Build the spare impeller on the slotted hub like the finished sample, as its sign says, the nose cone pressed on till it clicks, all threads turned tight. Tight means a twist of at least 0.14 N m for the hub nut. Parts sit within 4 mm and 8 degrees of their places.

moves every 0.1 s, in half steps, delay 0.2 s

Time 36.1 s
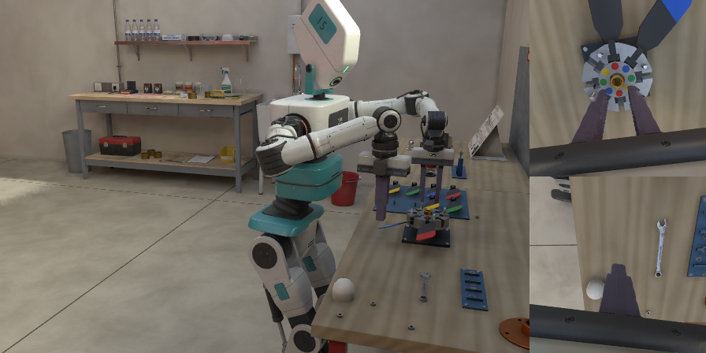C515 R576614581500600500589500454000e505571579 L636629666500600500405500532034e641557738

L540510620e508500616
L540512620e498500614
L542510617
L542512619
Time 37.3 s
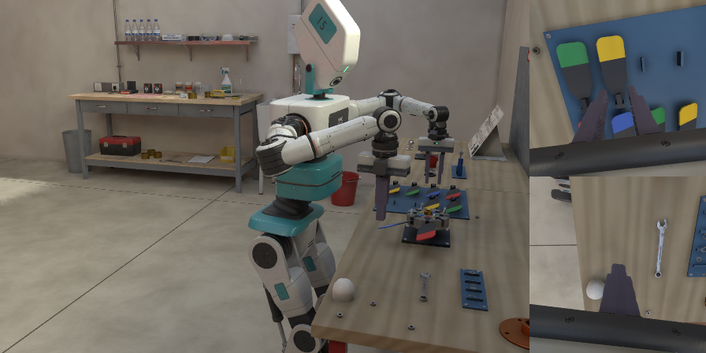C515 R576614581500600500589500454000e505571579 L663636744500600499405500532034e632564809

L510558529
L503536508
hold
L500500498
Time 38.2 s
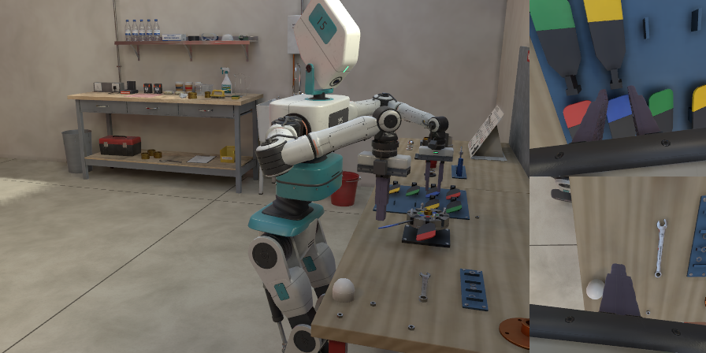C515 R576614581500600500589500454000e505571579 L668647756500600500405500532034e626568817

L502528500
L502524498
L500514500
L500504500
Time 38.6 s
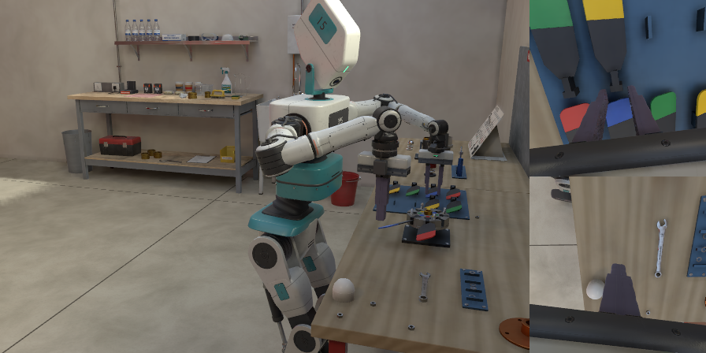C515 R576614581500600500589500454000e505571579 L668651755500600500405500531034e626569816

hold
L500500500500498500466
hold
hold
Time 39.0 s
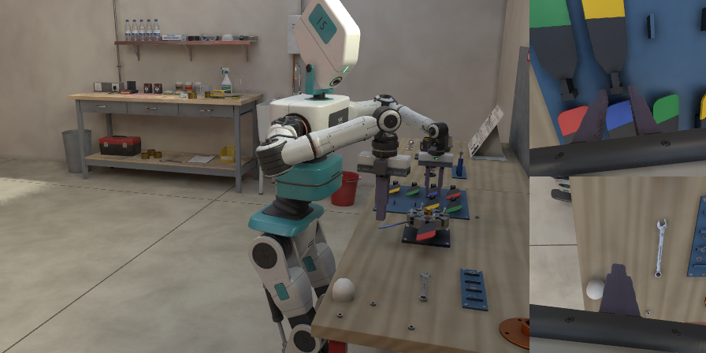C515 R576614581500600500589500454000e505571579 L668653755500600500405500531034e627570816

hold
hold
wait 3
L500466500
L500432496
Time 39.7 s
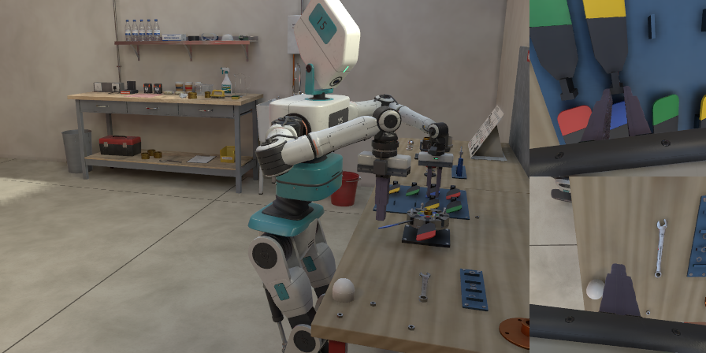C515 R576614581500600500589500454000e505571579 L668653755500600500405500530020e627570816

L495408486500498500500
L490400471500494500500e509470487
L484414441500488500500
L476438415500482500500
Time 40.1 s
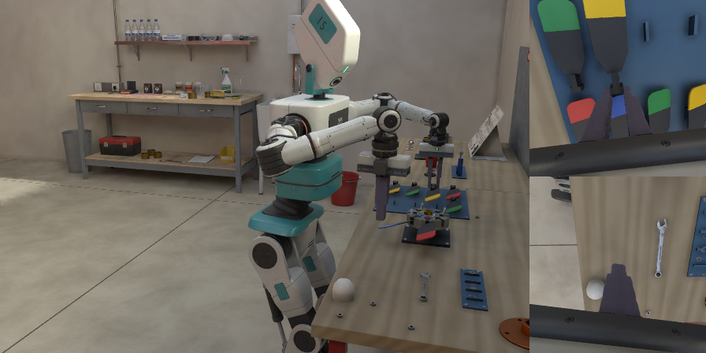C515 R576614581500600500589500454000e505571579 L668641754500600500405500530020e626567816

L471466398500478500500
L468486390500476500500
L466496388498476502500e544480417
L466498388498476502500e538478413
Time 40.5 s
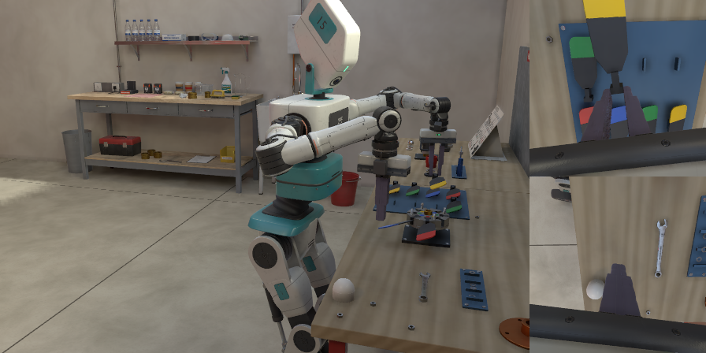C515 R576614581500600500589500454000e505571579 L663626737501600500402501518020e633561806

L468496388498476500500e534482407
L466496388498476498500e527486404
L468498388498476498500e521490400
L468498390498476500500e513490397
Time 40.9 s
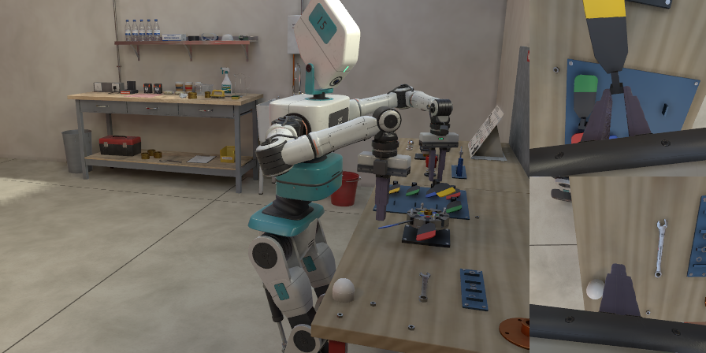C515 R576614581500600500589500454000e505571579 L655626713500600501400500499020e642557786

L468496390498476500500e505490395
L468496388498476500500e497492394
L468496388498476500500
L466498388498476498500
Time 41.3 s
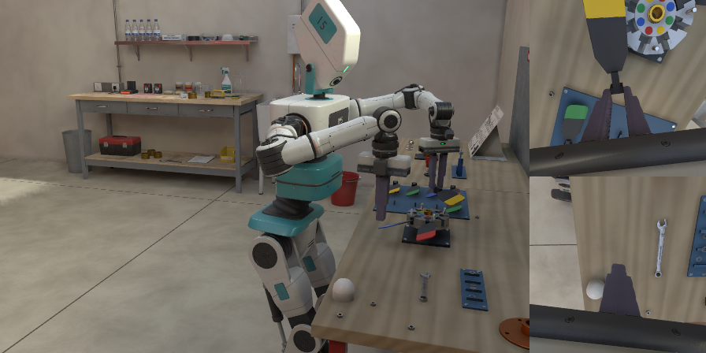C515 R576614581500600500589500454000e505571579 L648625688500600501402500481020e645554763

L466502390498476498500
L471510396498478498500
L479528423498484500500
L489542457498492500500
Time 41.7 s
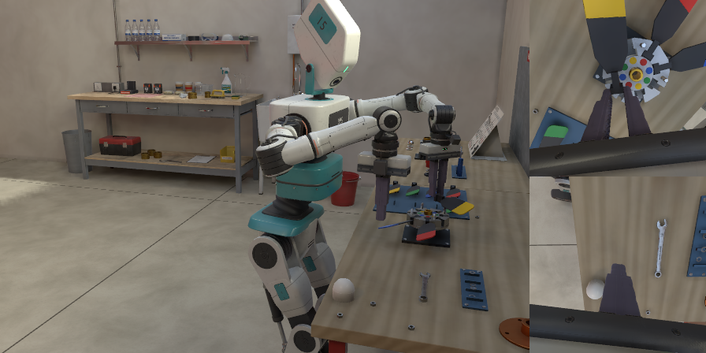C515 R576614581500600500589500454000e505571579 L640625664500600501407500463020e641554738

L499530482
L502510496498498498500
hold
hold
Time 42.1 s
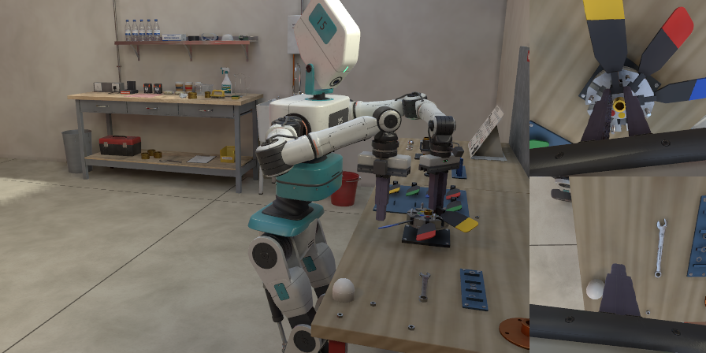C515 R576614581500600500589500454000e505571579 L637631652500600501410500456020e636558727

hold
hold
L502510500492502495500
L502518500485502491500
hold
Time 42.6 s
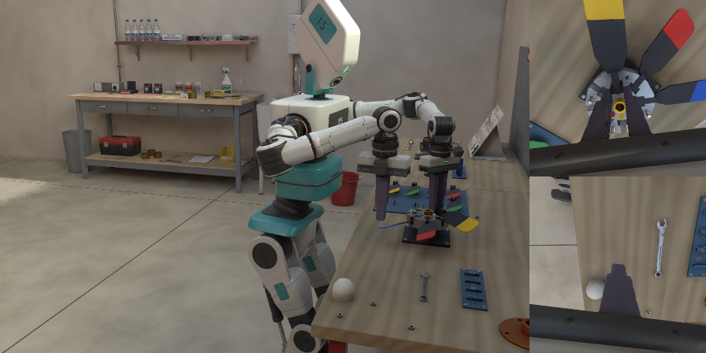C515 R576614581500600500589500454000e505571579 L637631652500600500411500455020e637558727

hold
hold
hold
L500502500498500500500
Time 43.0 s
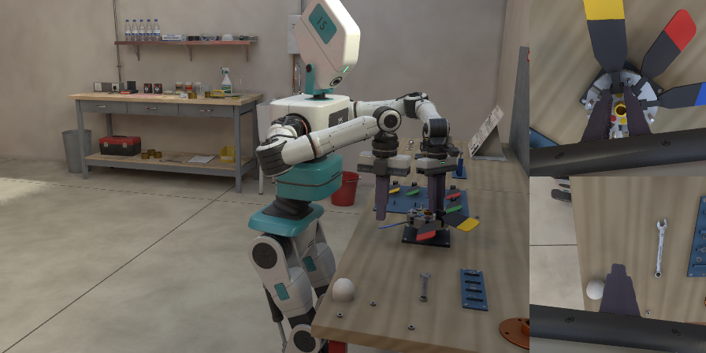C515 R576614581500600500589500454000e505571579 L637634652504600493410501456020e639558731

L500506500
L500510500
L498510500
L500510500
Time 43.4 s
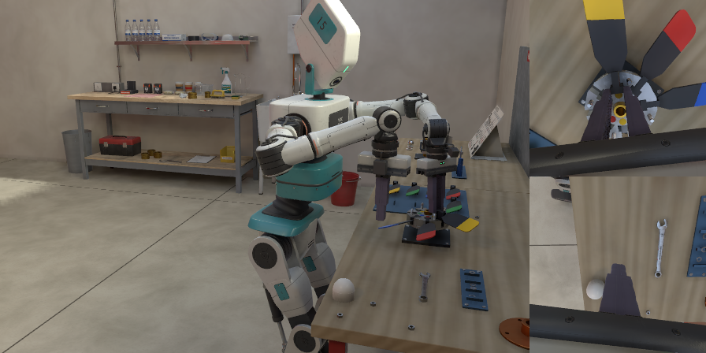C515 R576614581500600500589500454000e505571579 L637634652504600493410500456020e639559731

L500512500
L500512500
L498510500
L498506500
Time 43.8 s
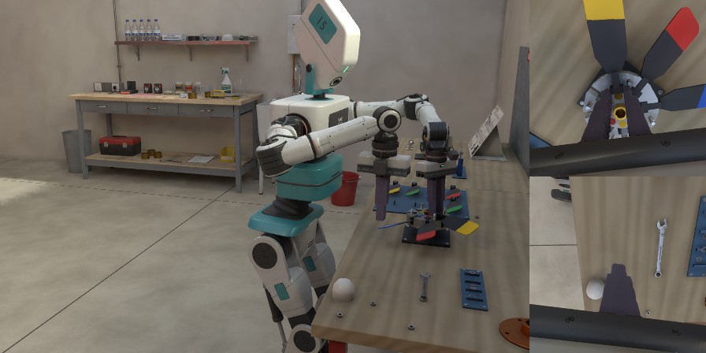C515 R576614581500600500589500454000e505571579 L637637652504600493410500456020e639560731

hold
hold
L500502500500500500510
L500502500500500500507
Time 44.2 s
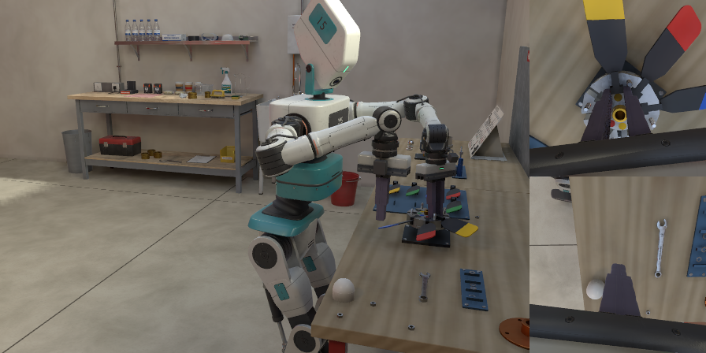C515 R576614581500600500589500454000e505571579 L637638652504600493410500456020e639561731

hold
hold
hold
hold
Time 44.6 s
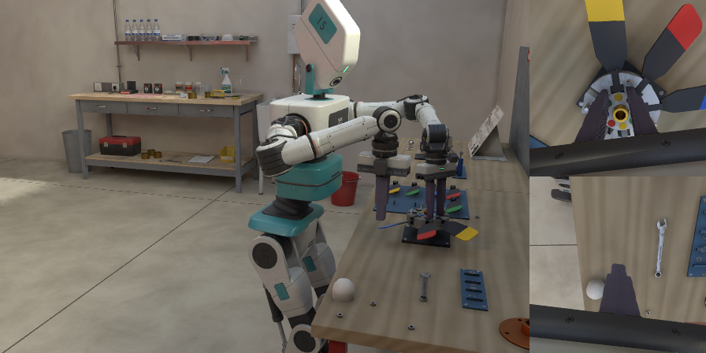C515 R576614581500600500589500454000e505571579 L637638652504600493410500456030e639561731

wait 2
L502470502
L507444512502504500507
L525448548502512500500
L544472587504520500500
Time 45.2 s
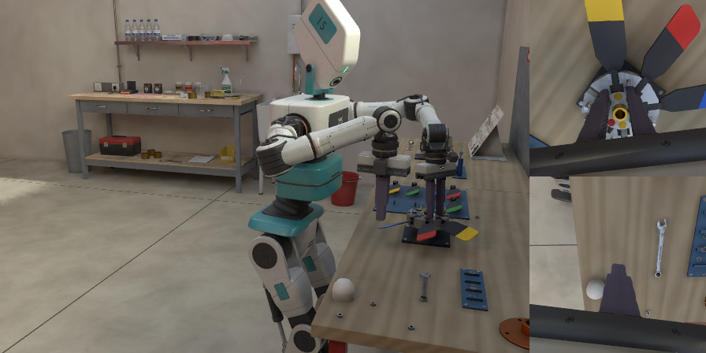C515 R576614581500600500589500454000e505571579 L637636652504600493410500456027e639560732

L555494606504524500500
L556506610504524502500
L554510611504524502500e513500603
L554512611504526500500
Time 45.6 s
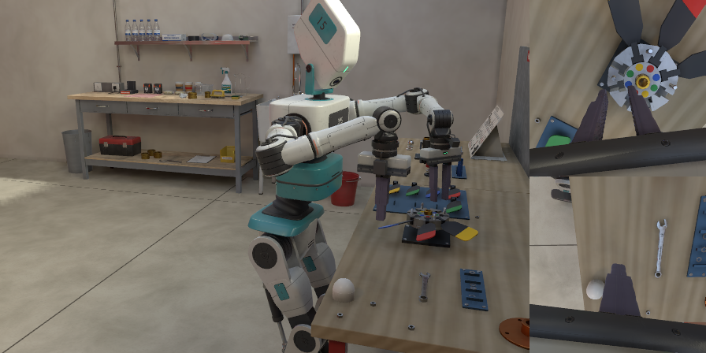C515 R576614581500600500589500454000e505571579 L645629668504600494405502468034e644556747

L556512610504526500500
L556512610504524502500
L556510608504524502500
L556510610504526500500
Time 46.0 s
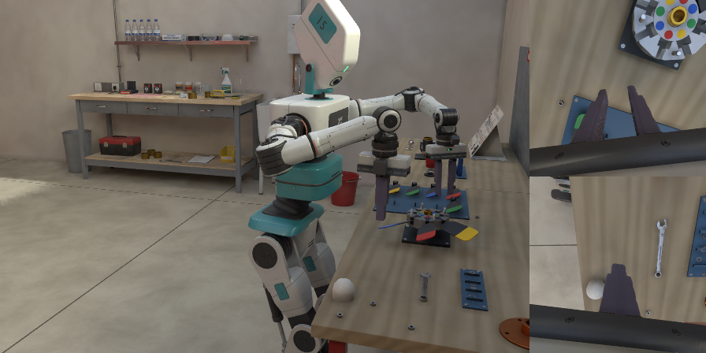C515 R576614581500600500589500454000e505571579 L657631693503600496401502487034e646557770

L556512610504526500500
L556512608504524500500
L556512608504524500500e476506560
L556514608504526502500e474506556
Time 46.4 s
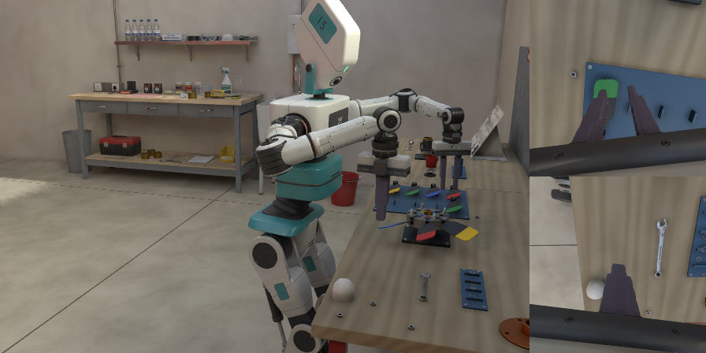C515 R576614581500600500589500454000e505571579 L670634717501600497400501506034e642561789

L553524605502524502500e479512544
L547540597502522502500
L530552564502516500500
L514554527
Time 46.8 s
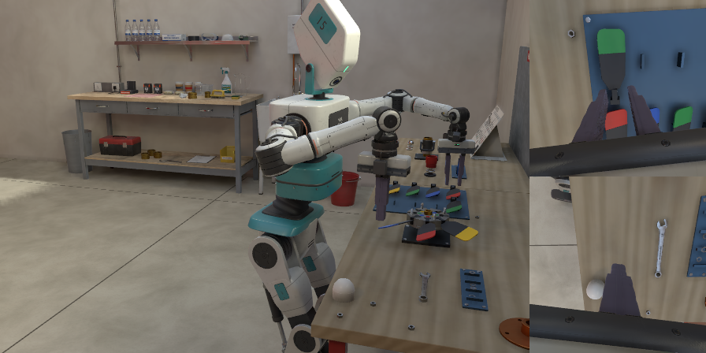C515 R576614581500600500589500454000e505571579 L682637740500600499403500524034e637563801

L505534508502502498500
hold
hold
hold
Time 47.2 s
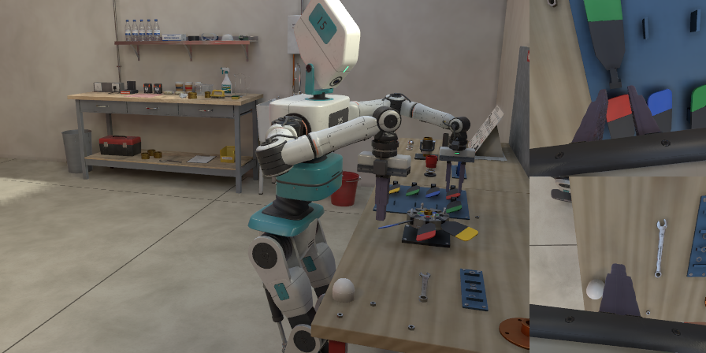C515 R576614581500600500589500454000e505571579 L687647750500600500405500531034e636567803

hold
L502512496
L504524494
L502528498
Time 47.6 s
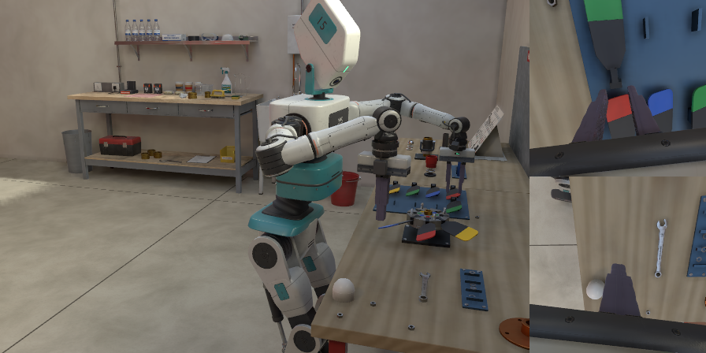C515 R576614581500600500589500454000e505571579 L687648749500600500405500531034e636567803

L500526500
L500516500
hold
hold
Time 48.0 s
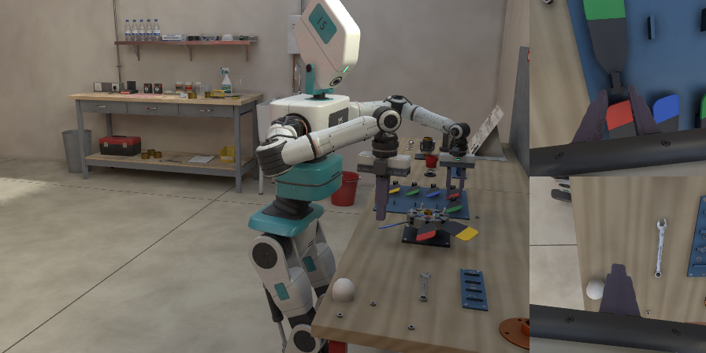C515 R576614581500600500589500454000e505571579 L687653749500600500405500531034e637569802

L500498500500500500466
hold
hold
hold
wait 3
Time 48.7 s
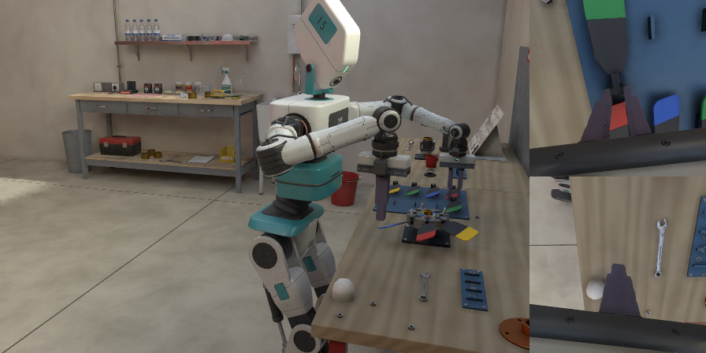C515 R576614581500600500589500454000e505571579 L687653749500600500405500531020e637569802

hold
L500470500
L500436498500498500500
L495410490500494500500
L486400475500488500500
L474414450500476502500e509464479
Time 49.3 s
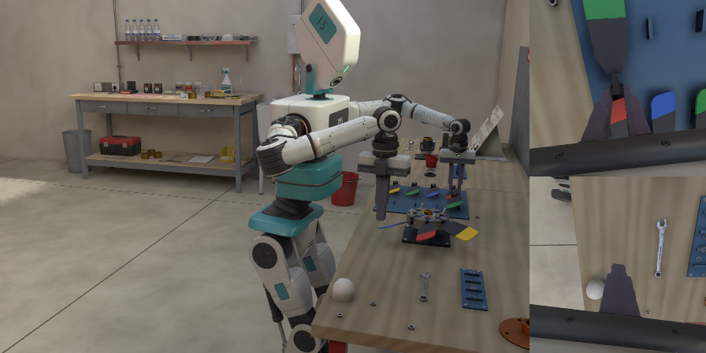C515 R576614581500600500589500454000e505571579 L687647749500600500405500531020e636567803

L465436426500466502500e516466465
L458462411500458500500e521478454
L451484401500452500500e522482446
L449494399500450502500
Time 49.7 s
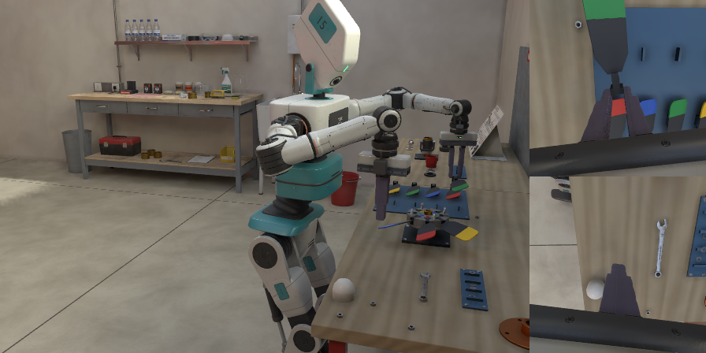C515 R576614581500600500589500454000e505571579 L682628738500600500401500514020e637560799

L451496399498450500500
L451498399498450500500
L451498399498450500500
L451496399498450500500
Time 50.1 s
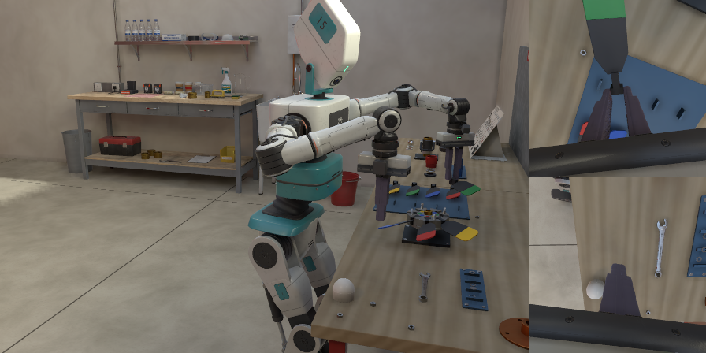C515 R576614581500600500589500454000e505571579 L671626717500600501403500477020e642557786

L451496399498452500500e506482417
L451496399498452500500
L451494399498450500500
L451496399498450500500
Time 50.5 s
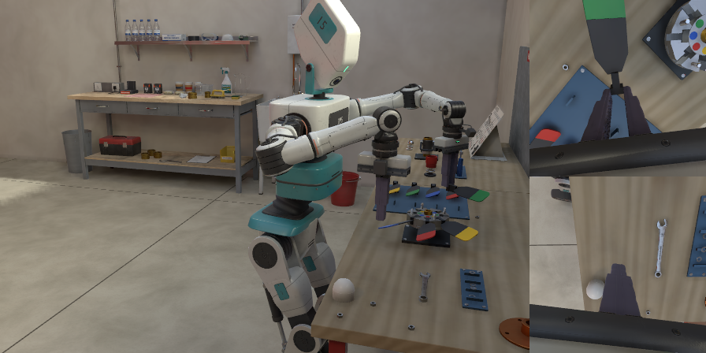C515 R576614581500600500589500454000e505571579 L660625695500600500418500443020e645554768

L451498399500450500500
L451504399500450500500
L455512405498454498500
L467528434498468498500
